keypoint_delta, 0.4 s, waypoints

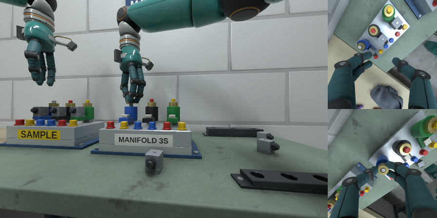R -101 -33 335, 2 100 0, 69 -2 -72, 16, tips 0 -17 145, 12 15 146, -12 16 146. L -357 -89 318, 0 100 1, 55 1 -83, 45, tips 0 31 145, 12 -31 147, -12 -31 146. Base. Head 6 0. Camera 105, 0 0 100, 100 0 0

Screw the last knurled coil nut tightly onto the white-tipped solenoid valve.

R501509500510500489490501510t500513495i500491496m500490496 L500500500502500496497500504t500501500i500500500m500500500 B500500500 E500500
